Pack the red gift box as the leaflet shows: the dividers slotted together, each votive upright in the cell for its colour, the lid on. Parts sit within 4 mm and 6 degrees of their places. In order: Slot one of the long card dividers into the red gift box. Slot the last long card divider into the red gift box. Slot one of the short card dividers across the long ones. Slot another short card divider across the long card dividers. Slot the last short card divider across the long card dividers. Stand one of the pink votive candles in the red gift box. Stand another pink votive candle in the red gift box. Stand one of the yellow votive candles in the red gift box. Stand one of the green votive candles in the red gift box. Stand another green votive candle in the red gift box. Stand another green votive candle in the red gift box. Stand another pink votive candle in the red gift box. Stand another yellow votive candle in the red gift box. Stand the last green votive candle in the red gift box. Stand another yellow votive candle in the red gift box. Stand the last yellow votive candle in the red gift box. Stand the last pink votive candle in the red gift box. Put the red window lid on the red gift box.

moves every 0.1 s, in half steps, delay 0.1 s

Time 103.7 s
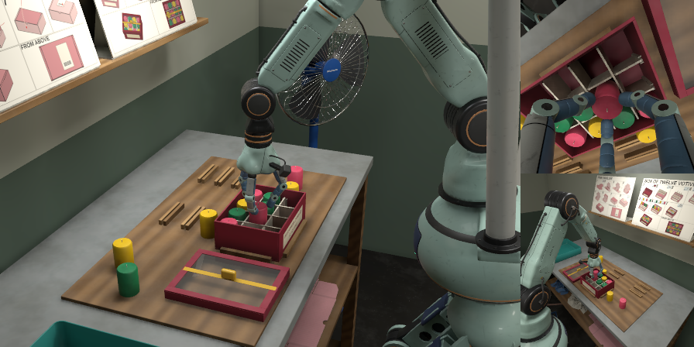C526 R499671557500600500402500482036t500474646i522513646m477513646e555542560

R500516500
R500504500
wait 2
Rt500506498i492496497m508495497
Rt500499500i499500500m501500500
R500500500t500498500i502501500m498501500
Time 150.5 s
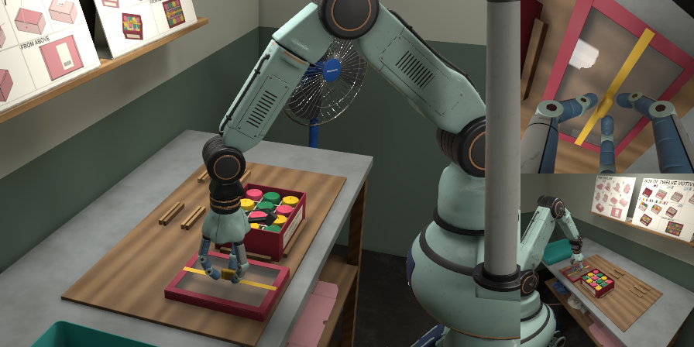C526 R484681509500600499466500406030t500477647i520512647m480511647e537550522

hold
Rt500505500i496497500m505497500
R500500500500498500500
Rt500506500m505497500
Rt500505500i496498500m506497499
Rt500505500i496498500m505497499
Rt500500499i495498500m501499500
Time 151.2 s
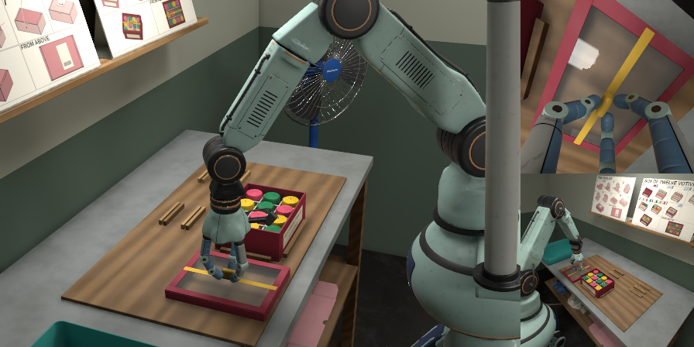C526 R484681509500600499466500406018t500483647i515509647m486509647e537550522

Rt500500499i495497499
Ri495496499m500499499
Ri495496499
hold
Rt500504498i497497497m505497498
Rt500508497i493495495m509495496
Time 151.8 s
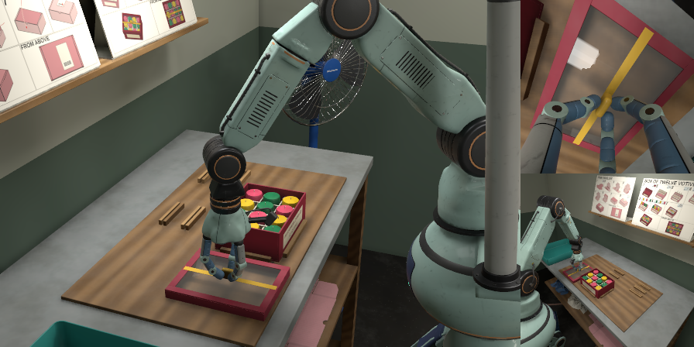C526 R484681509500600499466500406015t500482647i510507647m487508646e537550522

R500490500m509495496
R500472500t500508497m506495497
R500448500i495494497m503496498
R500424500t500507497i494495497m504496497
R500416504502508500500
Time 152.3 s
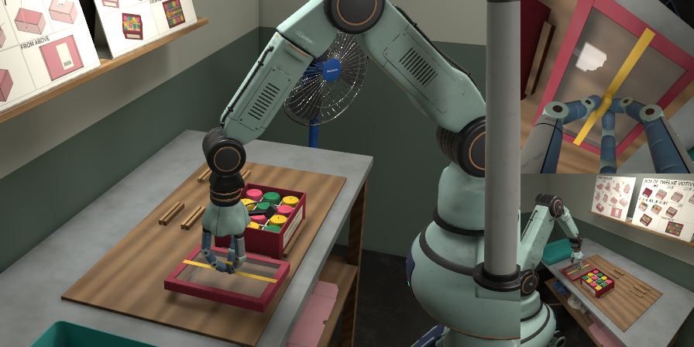C526 R484673509500600499466500406010t500483647i508507645m492507645e543545523

R505422514502522500500
R508440529502534498500
R514462547502544498500
R517480559502552498500
R517492563502554498500
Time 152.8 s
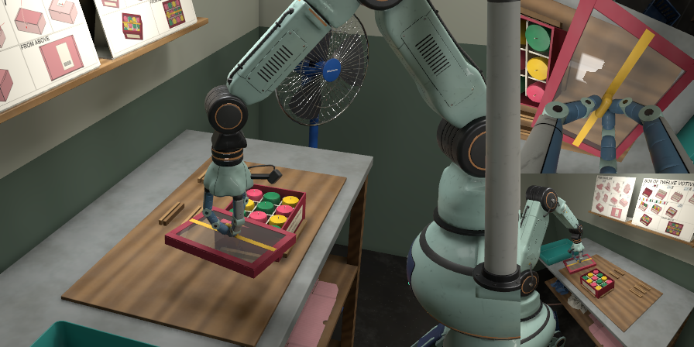C526 R486657517501600501441501419009t500483647i507507645m492507645e552537527

R517498563502552498500
R519502563502552498500
R519500563502552498500
R519500563502552498500
R517500563502552498500
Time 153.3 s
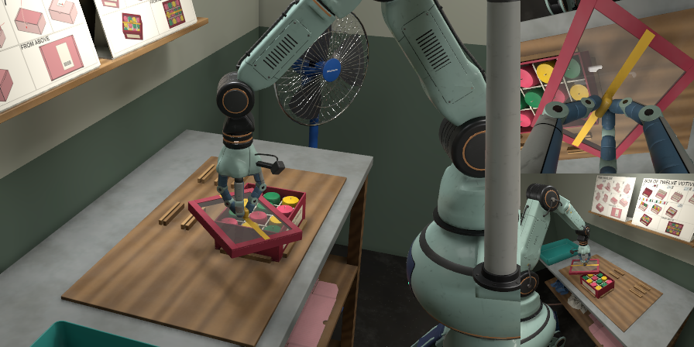C526 R491656534503600501410503457009t500483647i507507645m492507645e555536533

R517500563502552498500
R519500563502550498500
R519500565502552498500
R519502565502552498500
R519504563502552496500
